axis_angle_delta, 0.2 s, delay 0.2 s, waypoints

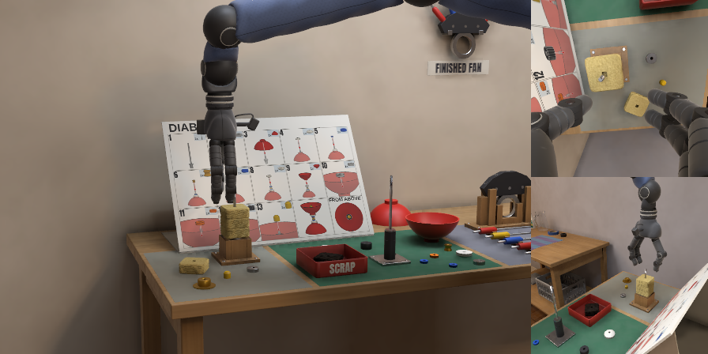R 953 42 167, 1 0 -100, -75 66 -1, 71, tips 0 -48 177, 15 46 178, -15 46 178. Camera -181 1271 487, 62 -76 -17, -77 -63 -1

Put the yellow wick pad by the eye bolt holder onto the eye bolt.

position: 0.4 6.8 -5.1; rotation: -0.02 -0.02 -1.00 15.1; gripper: 7.1; index: 0.0 0.0 0.0; middle: 0.0 0.0 0.0
